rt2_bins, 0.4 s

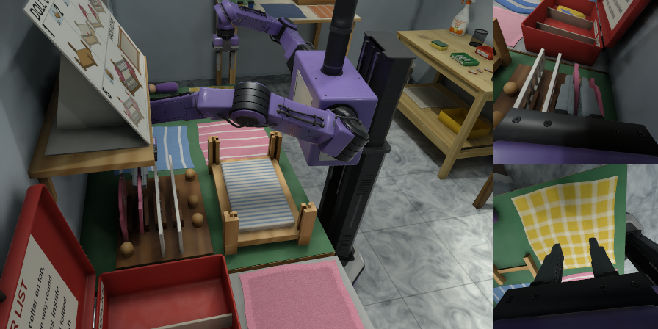R 350 -370 142, 0 0 -100, -100 -9 0, 43. L 612 314 145, -7 91 -40, 99 12 8, 11. Base. Camera 459 1035 793, -12 -76 -63, -99 11 5

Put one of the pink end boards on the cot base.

0 128 128 128 128 128 128 137 119 127 128 131 94 129 255 128 128 128
